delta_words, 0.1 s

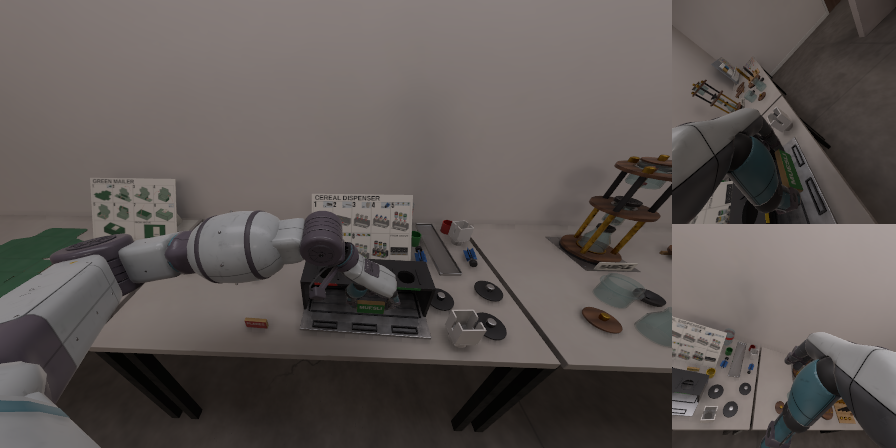R 463 -93 277, 0 100 0, 39 0 92, 119, tips 21 -14 152, 30 130 154, 6 130 155. L 91 488 361, 2 98 20, -100 0 9, 43, tips 22 -14 153, 21 -99 155, 9 -56 78. Base. Camera 683, 0 56 83, 100 0 0

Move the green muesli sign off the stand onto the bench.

R right 0 tipaway 0 L left 47 up 18 away 24 tipnear 2 ccw 5 close 15t501484499i502515499m500500500
